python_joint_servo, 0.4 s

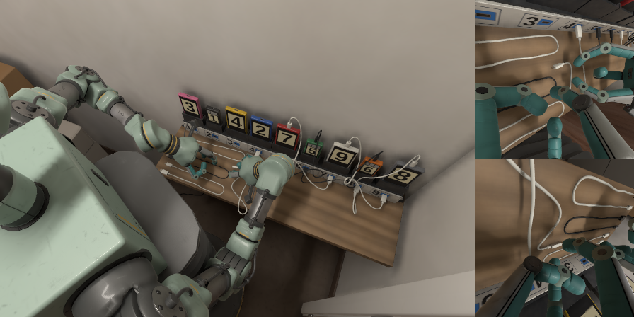R joints 19 -3 -19 96 86 -129 -18, 421 42 840, -7 58 -81, -10 80 59, 31, tips 0 28 102, 18 11 146, -18 11 146. L joints 37 53 -85 135 26 -66 -108, 370 120 866, 52 -44 -73, 56 -47 68, 10, tips 0 0 147, 16 -10 108, -17 -10 109. Torso joints 449. Base. Camera 169 -295 1705, 28 39 -88, 75 -66 -5
right.servo_j([0.335, -0.057, -0.325, 1.682, 1.498, -2.254, -0.314])
right.gripper.move(0.031)
right.move_thumb(0.000, 0.028, 0.102)
right.move_index(0.018, 0.011, 0.146)
right.move_middle(-0.018, 0.011, 0.146)
left.servo_j([0.646, 0.933, -1.480, 2.362, 0.447, -1.152, -1.890])
left.gripper.move(0.010)
left.move_thumb(0.000, 0.000, 0.147)
left.move_index(0.016, -0.010, 0.108)
left.move_middle(-0.017, -0.010, 0.109)
torso.move(0.449)
base.move(0.000, 0.000, 0.000)

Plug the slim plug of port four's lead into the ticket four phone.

right.servo_j([0.488, -0.061, -0.373, 1.449, 1.662, -2.352, -0.485])
right.move_thumb(0.000, 0.029, 0.102)
right.move_index(0.017, 0.011, 0.146)
right.move_middle(-0.018, 0.010, 0.146)
left.servo_j([0.715, 0.897, -1.517, 2.224, 0.481, -0.982, -2.027])
left.move_index(0.016, -0.010, 0.109)
left.move_middle(-0.017, -0.010, 0.108)
